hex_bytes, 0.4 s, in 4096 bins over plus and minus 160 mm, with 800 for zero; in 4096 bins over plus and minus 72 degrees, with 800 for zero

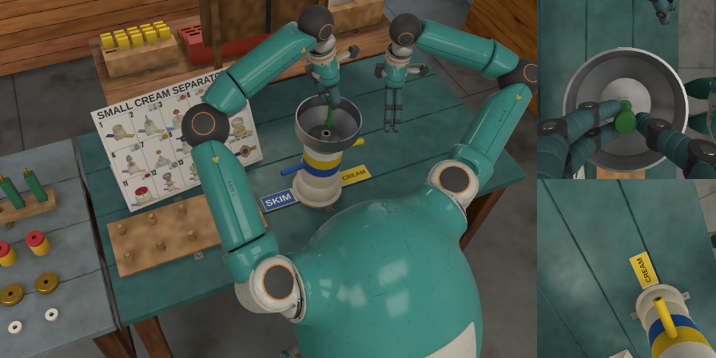R 325 930 948, 0 100 0, 2 0 -100, 126, tips 0 -99 128, 12 98 131, -12 97 132. L 163 828 854, 25 97 9, 34 0 -94, 11, tips 0 15 145, 12 -14 147, -12 -12 147. Base. Camera 1174, 1 80 60, 100 -2 0

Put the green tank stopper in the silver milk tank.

8008008008008008000008008008008008008008008008007CD81A8CA7FC7E07FFFFF800800800800800800800800800800800800
